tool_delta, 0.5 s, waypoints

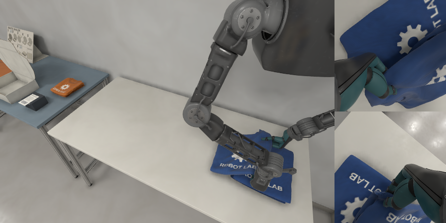R 443 843 428, 32 69 65, -30 72 -63, 4, tips 14 30 126, 22 49 125, 5 49 126, -13 49 122. L 546 842 644, -82 41 40, -36 -91 19, 3, tips 15 -31 125, 21 -50 126, 2 -49 126, -13 -47 122. Base. Camera 1745, 0 69 73, 100 0 0

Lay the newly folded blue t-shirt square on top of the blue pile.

R504500499500500500496t506545478i497478489m501487493r501498499 L500498496500500500497t505457479i497524487m504513492r500500500 B520550500
